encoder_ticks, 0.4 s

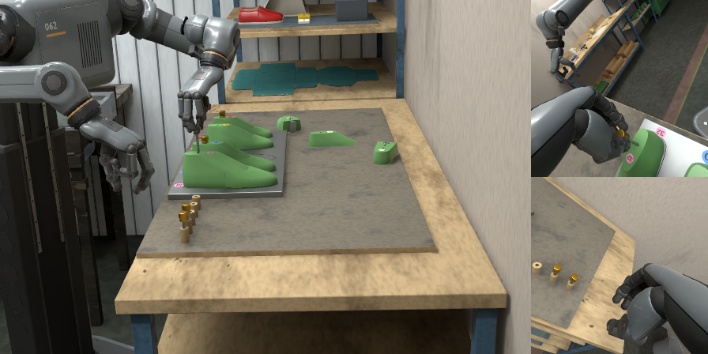R joints 17 82 -22 119 69 -53 20, 561 -320 169, 0 0 -100, 94 35 0, 25, tips 17 26 123, 25 67 125, 6 67 124, -13 40 66. L joints 34 54 -33 131 85 -76 -23, 430 57 172, 0 0 -100, 0 100 0, 8, tips 17 -33 123, 25 -58 125, 6 -58 125, -14 -43 56. Torso joints 716. Base. Camera 1518 -1314 634, -52 79 -32, 84 54 -4
2243,2986,1795,3402,2837,1448,2277,25,17,26,123,25,67,125,6,67,124,-13,40,66,2434,2658,1671,3537,3014,1185,1791,8,17,-33,123,25,-58,125,6,-58,125,-14,-43,56,716,0,0,2048

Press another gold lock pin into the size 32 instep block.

2245,2985,1795,3402,2837,1447,2277,25,17,26,123,25,68,125,6,67,124,-13,40,66,2484,2661,1711,3539,3072,1142,1827,0,18,-49,118,24,-50,122,6,-49,121,-13,-43,56,717,0,0,2048
